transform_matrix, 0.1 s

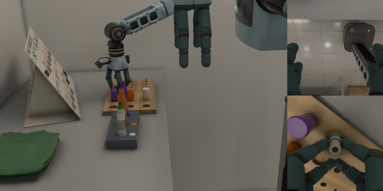R 501 -350 45, 0 0 -100, 60 -80 0, 15, tips 19 -15 130, 19 16 131, -19 5 128, -19 -7 128. L 293 360 377, 0 0 -100, 0 -100 0, 112, tips 19 66 131, 19 -66 131, -19 -66 131, -19 66 131. Base. Camera 362 1048 560, 3 -93 -37, -100 -2 -4
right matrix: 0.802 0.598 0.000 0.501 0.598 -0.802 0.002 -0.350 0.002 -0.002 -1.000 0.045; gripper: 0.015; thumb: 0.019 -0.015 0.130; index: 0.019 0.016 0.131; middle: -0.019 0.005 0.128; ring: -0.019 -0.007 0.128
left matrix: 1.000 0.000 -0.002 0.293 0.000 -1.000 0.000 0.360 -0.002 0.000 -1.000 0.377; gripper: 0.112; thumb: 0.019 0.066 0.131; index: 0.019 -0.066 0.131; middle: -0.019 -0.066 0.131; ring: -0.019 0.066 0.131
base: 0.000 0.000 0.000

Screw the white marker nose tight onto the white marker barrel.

right matrix: 0.788 0.615 -0.001 0.501 0.615 -0.788 0.002 -0.346 0.001 -0.002 -1.000 0.083; gripper: 0.000; thumb: 0.019 -0.007 0.127; index: 0.019 0.002 0.126; middle: -0.019 -0.002 0.126; ring: -0.019 0.000 0.126
left matrix: 1.000 0.000 -0.002 0.292 0.000 -1.000 0.000 0.360 -0.002 0.000 -1.000 0.377
